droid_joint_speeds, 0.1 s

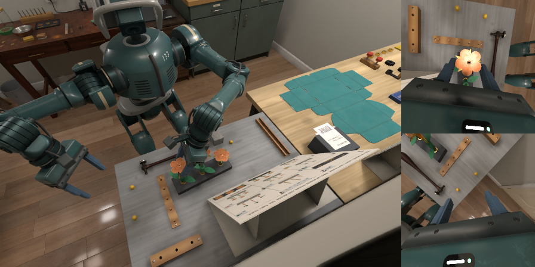R joints 147 86 -120 116 -72 92 -8, 378 -360 192, 27 23 -94, 65 -76 0, 74. L joints 92 -1 -74 64 -78 88 -46, 474 -125 147, -15 -38 -91, -93 37 -1, 56. Torso joints 287. Base. Camera 749 -252 694, -49 36 -79, 62 78 -2

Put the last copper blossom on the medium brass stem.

[0.00, 0.00, 0.00, 0.00, 0.00, 0.00, 0.00, 0.33, -0.03, 0.01, -0.01, 0.01, -0.01, -0.02, -0.01, 0.57, 0.000, 0.000, 0.000, 0.00]
